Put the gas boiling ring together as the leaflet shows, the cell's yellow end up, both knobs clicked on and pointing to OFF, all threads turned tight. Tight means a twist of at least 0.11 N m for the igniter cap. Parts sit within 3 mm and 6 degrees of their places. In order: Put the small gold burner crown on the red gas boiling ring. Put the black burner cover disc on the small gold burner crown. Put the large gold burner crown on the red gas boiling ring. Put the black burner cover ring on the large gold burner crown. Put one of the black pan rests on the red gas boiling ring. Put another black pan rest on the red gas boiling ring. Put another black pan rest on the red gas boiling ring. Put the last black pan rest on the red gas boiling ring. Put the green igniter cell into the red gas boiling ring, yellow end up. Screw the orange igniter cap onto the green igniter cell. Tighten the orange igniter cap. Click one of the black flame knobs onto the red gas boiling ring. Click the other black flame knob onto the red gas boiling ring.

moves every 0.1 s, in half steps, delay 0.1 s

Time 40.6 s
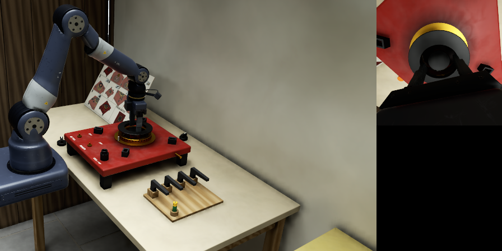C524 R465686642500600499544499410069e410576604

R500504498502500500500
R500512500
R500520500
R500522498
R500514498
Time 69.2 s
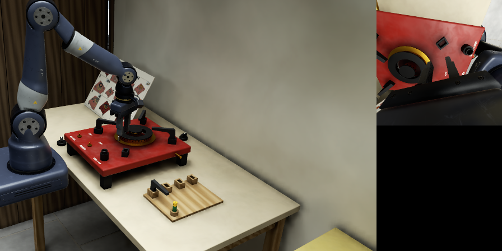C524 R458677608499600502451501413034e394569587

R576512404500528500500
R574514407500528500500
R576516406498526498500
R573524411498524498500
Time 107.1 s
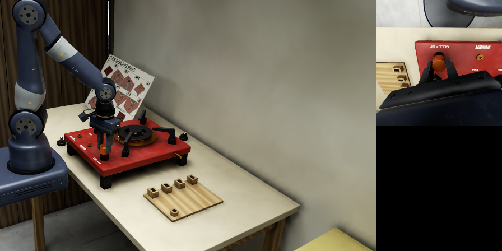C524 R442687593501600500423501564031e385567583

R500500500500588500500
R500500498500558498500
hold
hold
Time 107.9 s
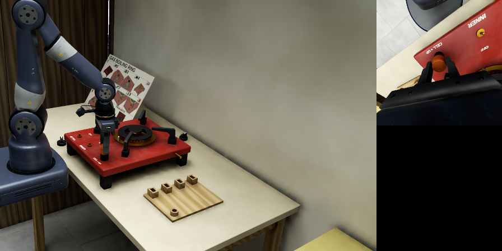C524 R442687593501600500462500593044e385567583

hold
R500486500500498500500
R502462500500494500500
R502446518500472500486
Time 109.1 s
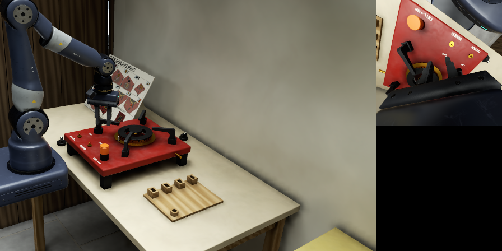C524 R434673622501600500400501491032e377567581

R463500559502410502500
R459500556502410502500
R456500554500408500500
R455500550500410500500
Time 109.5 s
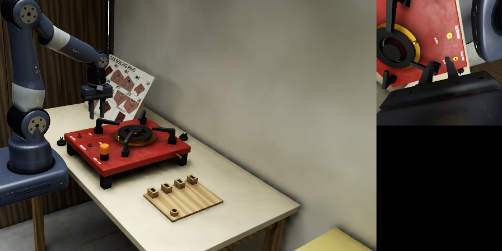C524 R427673633501600500423501436032e378567582

R455500548500410502500
R450500545500408502500
R447502542500408502500
R447506540500410502500
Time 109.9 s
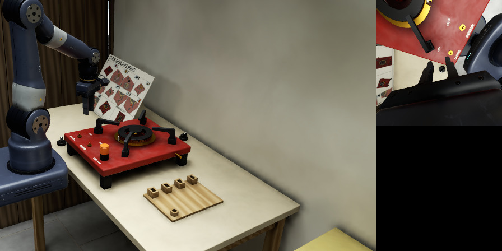C524 R416673644501600500482500402032e379567583

R447508538500412502500
R442512535500410502500
R439516531500410502500
R438524527500408502500
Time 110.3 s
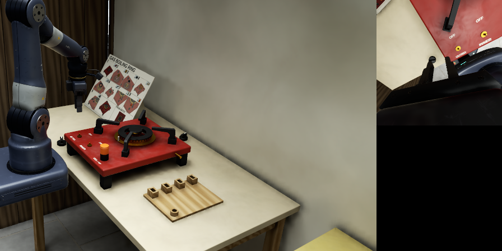C524 R403675652501600500548500412032e380567587

R441532522500410502500
R444544518500410502500
R451558512500410502500
R462572506502410502500
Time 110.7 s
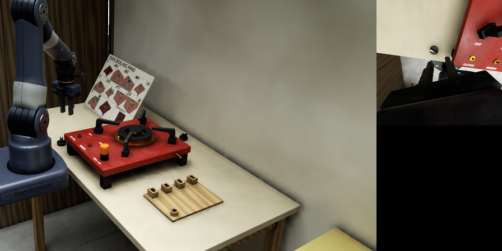C524 R390683657501600500593500463032e380568594

R474584501502410502500
R485580499500426500500
R494564499500454500500
R498542498500478500500
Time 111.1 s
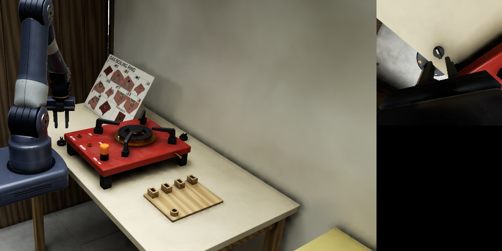C524 R385701658501600500598499522032e381571609

R502516498
R502502498502498502500
hold
R502498498500500500500
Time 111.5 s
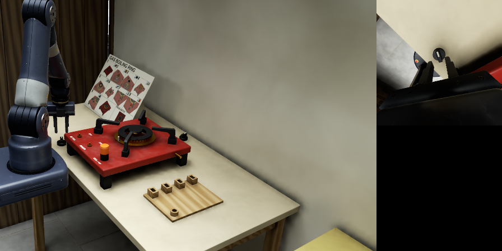C524 R385705658500600501596500528032e381573615

R500510500
R500532500
R500542500500498500500
R500534498
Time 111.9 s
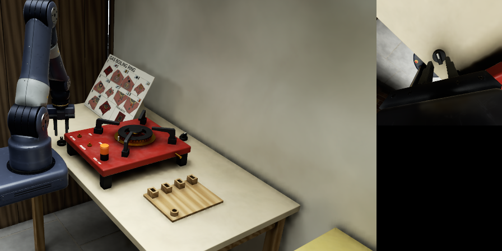C524 R385709658500600501596500528032e382575618

R500526498
R502522498
R502518498
hold
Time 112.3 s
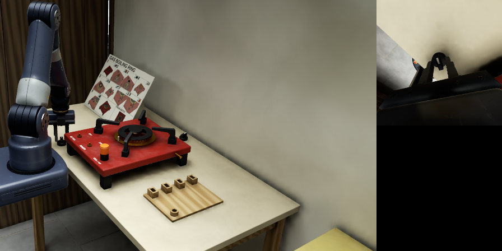C524 R385715658500600501596500529032e382578625

hold
R502498500500500500468
hold
hold
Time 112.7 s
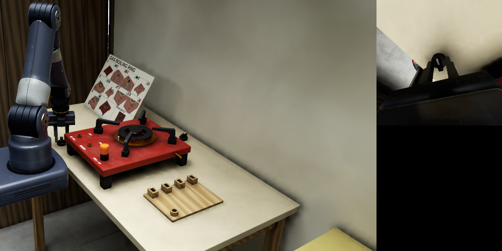C524 R385716659500600501596500529028e382579626

hold
hold
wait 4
R500498498
R499498496
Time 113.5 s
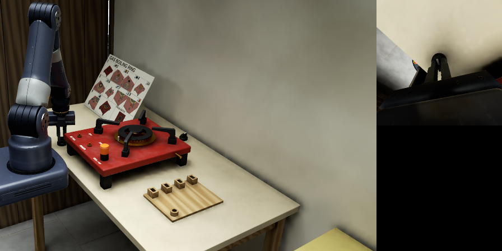C524 R385716659500600501596500529011e382579626

hold
hold
hold
R502476498500508500500
R503448495500520500500
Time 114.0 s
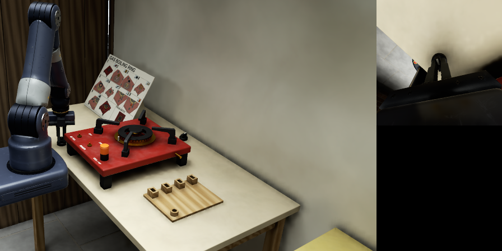C524 R385716658500600501596500529011e382579626

R510418490500540500500
R519402482500558500500
R532400469500570500500
R546410456500576500500
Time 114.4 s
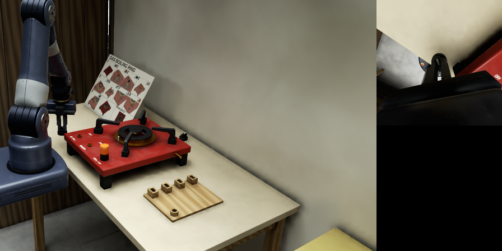C524 R388697655500600501600500494011e381569601

R560428443500578500500
R570444434498576500500
R575468429498572500500
R574490431498564498500
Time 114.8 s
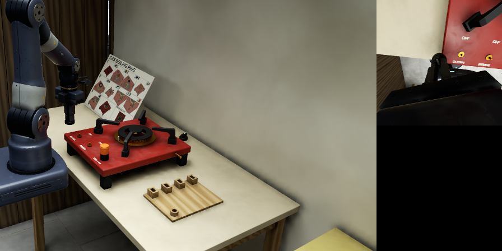C524 R401682643499600501580501441011e378567582

R549518453498544498500
R520536479498520498500
R507528494500506498500
hold
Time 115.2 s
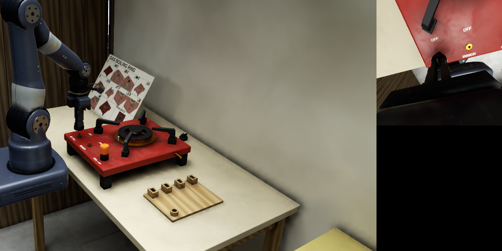C524 R410685635500600500562500421011e379567583

hold
R500500500
hold
R500506500
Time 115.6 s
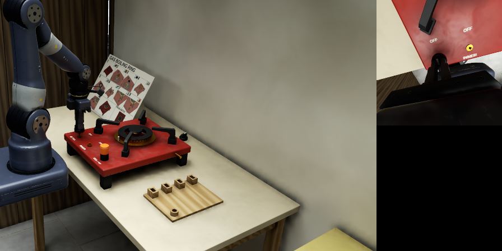C524 R410687635500600501561500421011e379567584

R502512502
R502522502
R500528500502502500500
R500528498
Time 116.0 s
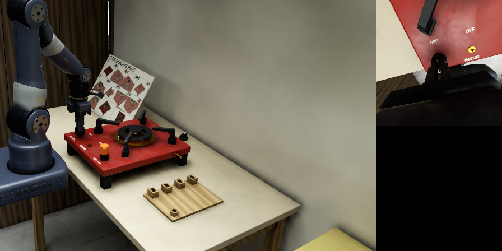C524 R410691635500600501561501421011e382567588

R502524498500500500500
R502518500
hold
R502506500
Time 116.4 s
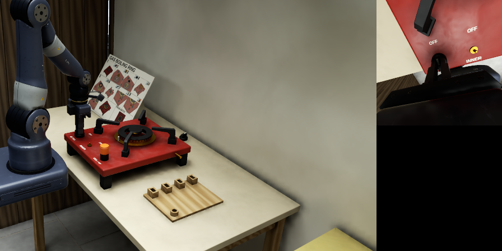C524 R410692635500600501561501420011e383567590

R502496500
R502494500
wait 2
R502494500500500500515
hold
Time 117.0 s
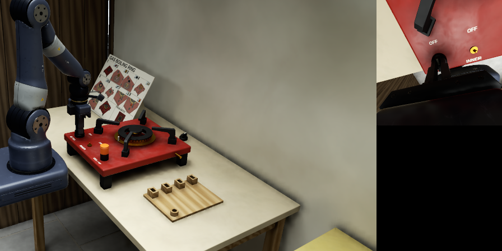C524 R410692635500600501561501420011e383568589

hold
hold
hold
hold
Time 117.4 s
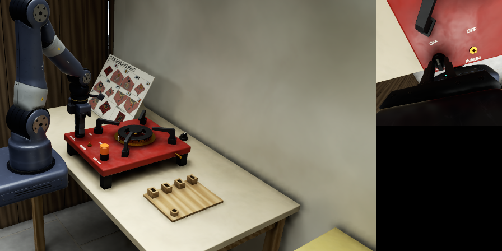C524 R410691635500600501561501420026e382567589

R500488498
R500464498
R513436505502498500506
R537414519502496498500
R565416536502494498500
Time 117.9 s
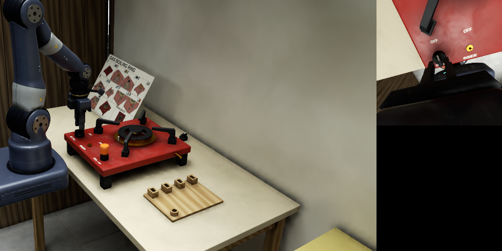C524 R411684635500600501561501421030e379567582

R590438551502494498500
R604466558504494497500
R609484561504494497500
R613496562504492497500
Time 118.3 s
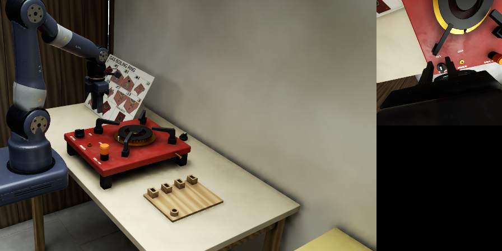C524 R429670645502600503565501424032e382567587

R613506562503492495500
R613512562503492495500
R609514561505492495500
R611516563505492495500
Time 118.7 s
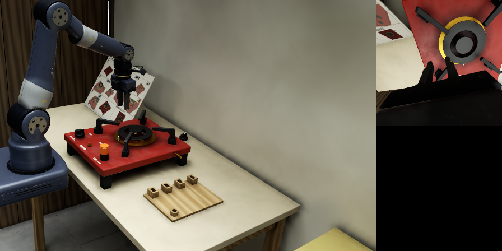C524 R453670659504600505569501427032e399572602

R613516562505492495500
R613516562505492495500
R609516561505492493500
R609522563503492495500
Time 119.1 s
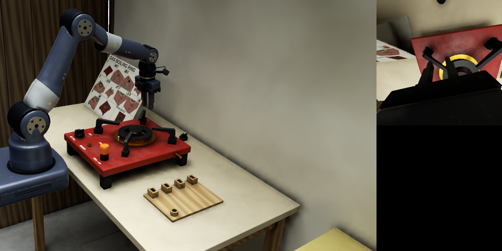C524 R481673674507599509574501432032e420585618

R607530561503494495500
R604540558505494495500
R600552557505492495500
R586572547505494495500
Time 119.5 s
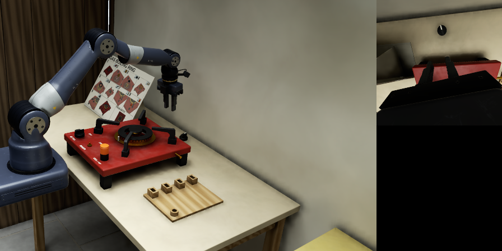C524 R501679686508599511577501436032e433600627

R569594539503494495500
R544592526503496495500
R519578510
R505550503502498498500
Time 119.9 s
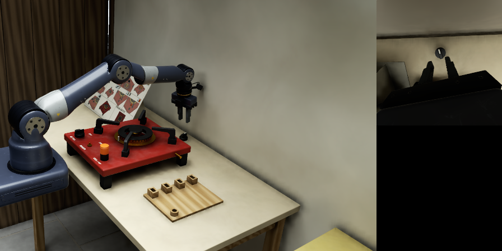C524 R516697694510599513579500439032e445624634

R500520500
hold
hold
hold
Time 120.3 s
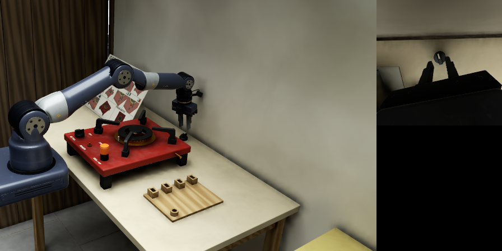C524 R517703695511598514580500440032e446627635

hold
R498500498
hold
R498498498
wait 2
R500522498
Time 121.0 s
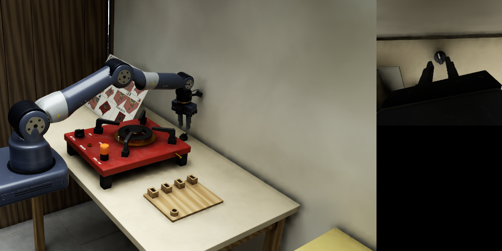C524 R517704695511598514580500440032e446627635

R500542498502498500500
R500542498
R500526498
R498522498
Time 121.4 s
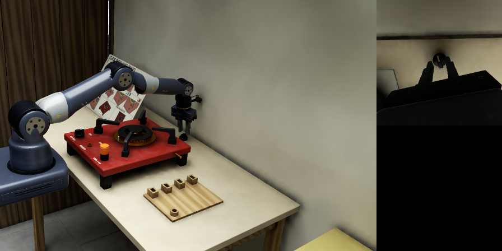C524 R517711695511598515580500441032e447630636

R498522498
R500512498
R500502498
hold
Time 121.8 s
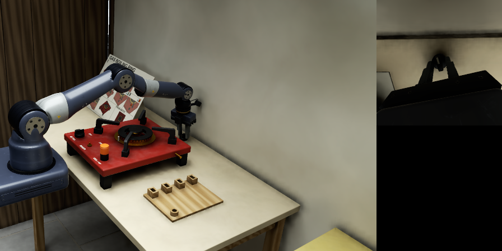C524 R517715695511598515580500441032e447632636

R498498498500500500468
hold
hold
hold
hold
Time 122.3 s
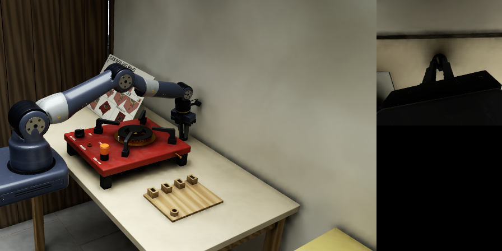C524 R517715695511598515580500441014e447632636

hold
hold
hold
R500472498
R497444496500502500500
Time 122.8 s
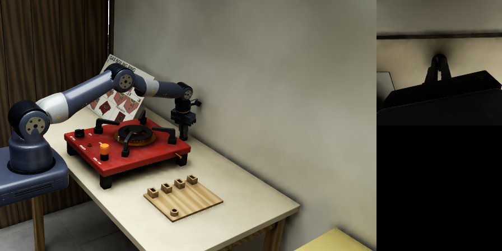C524 R517715695511598515580500441011e447632636

R490412490500504500500
R482392483500504500500
R470384474500506500500
R458394464500506500500
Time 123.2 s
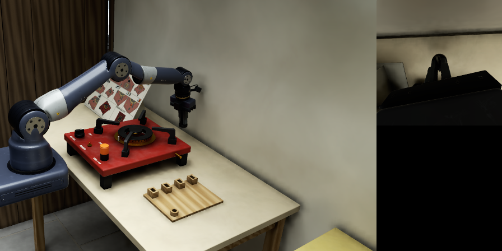C524 R514694693512598515579500438011e443620633

R443406453498506500500
R430418441498506502500
R421436433500506502500
R415450426500508502500
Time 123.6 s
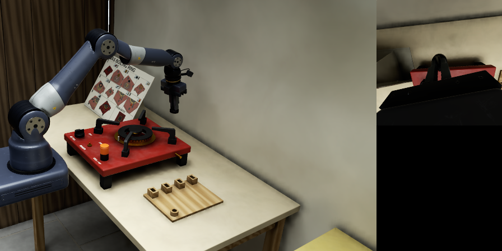C524 R501675682512598514576500435011e432598624

R412464422498508500500
R410476423498506500500
R406486422500506502500
R406494420500508502500
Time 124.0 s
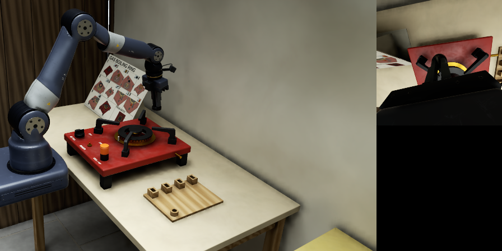C524 R482668666513598513572500431011e415580611

R408500419498508500500
R408504421498508500500
R408504421500508502500
R408504421500506502500
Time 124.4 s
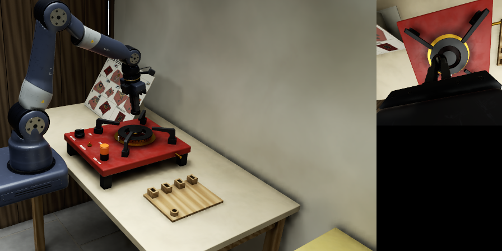C524 R461669648514598513568500426011e397570597

R408504421498506500500
R410506421498506500500
R408512421500506502500
R410522423500506502500
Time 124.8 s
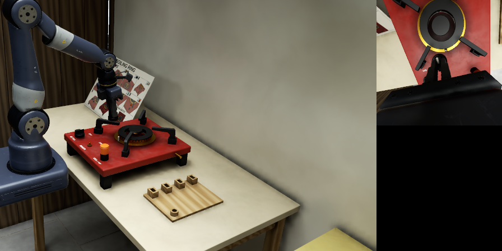C524 R441670631515598512564500423011e379567582

R420544431498506500500
R433562443498506500500
R460562465
R487552486
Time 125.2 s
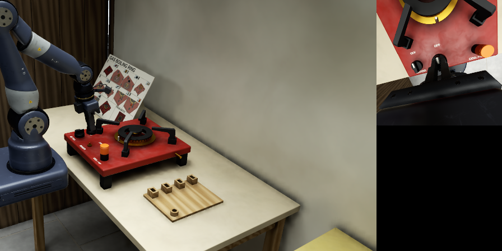C524 R424681617515598511561500421011e365569572

R499532496
R500510500
hold
hold
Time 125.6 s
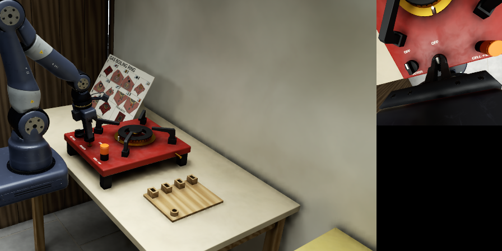C524 R424686617515598511561500421011e369568575

hold
hold
R504500499
R504500501
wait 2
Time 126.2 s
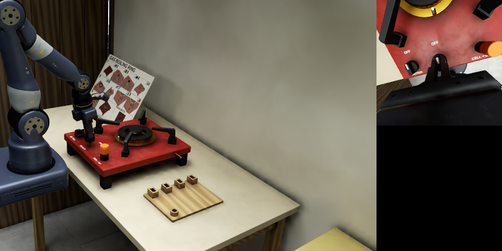C524 R424686617515598511561500421011e369568575

hold
R502506498
R502514498
R500522500
R500526500
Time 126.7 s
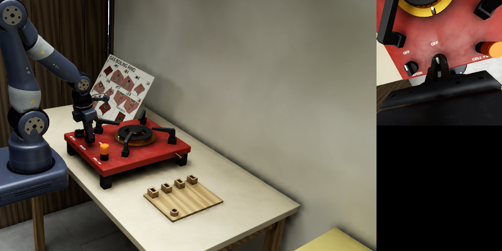C524 R424688617515598511561500421011e372567577

R500528500
R500526500
R502520498
R502518498
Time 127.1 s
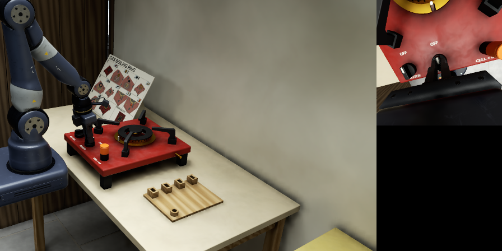C524 R424692617515598511561500421011e375567580

R502508500500502500500
R502498500
R502494500
hold
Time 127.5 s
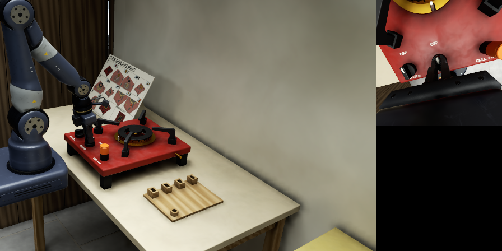C524 R424692617515598511561500421011e374567579

hold
R502494500500500500515
hold
hold
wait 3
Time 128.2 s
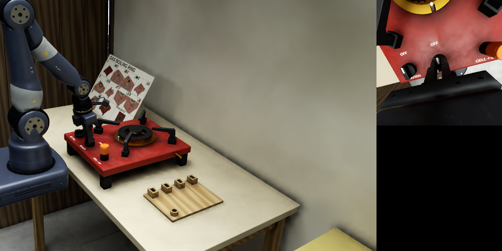C524 R424691617515598511561500421018e374567579

R500498498500500500540
R500482498500500500540
R502460500500500500535
R507430503497500505500
